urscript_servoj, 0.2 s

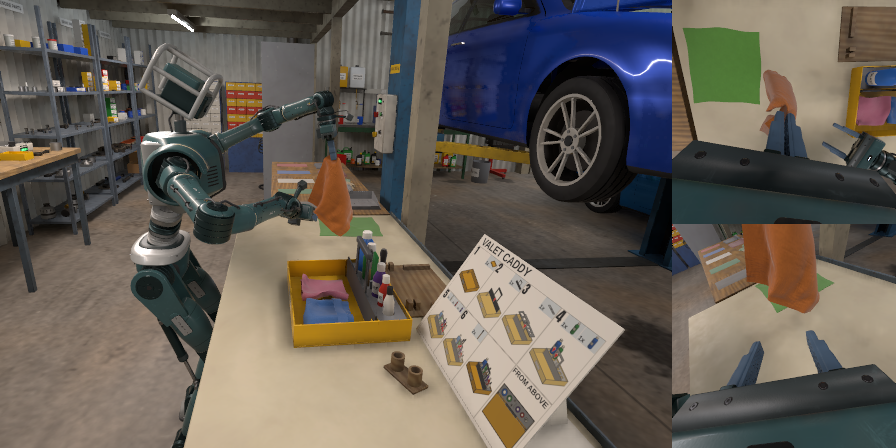R joints 67 66 -79 125 86 -24 -11, 440 -94 162, 40 79 -46, 89 -45 0, 60. L joints 115 16 -90 65 -78 96 -144, 559 65 348, 21 -7 -98, -26 -97 1, 3. Torso joints 407. Base. Camera 306 -1448 588, 17 93 -31, 99 -16 4
servoj([1.1620, 1.1498, -1.3785, 2.1808, 1.5085, -0.4262, -0.1985]) # right
rq_move(115) # right
servoj([2.0075, 0.2733, -1.5649, 1.1332, -1.3552, 1.6723, -2.5183]) # left
rq_move(249) # left
set_torso([0.407])
set_base([0.000, 0.000, 0.0000])

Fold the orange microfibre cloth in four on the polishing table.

servoj([2.0584, 0.2561, -1.5540, 1.0956, -1.2936, 1.7689, -2.4954]) # left
rq_move(244) # left
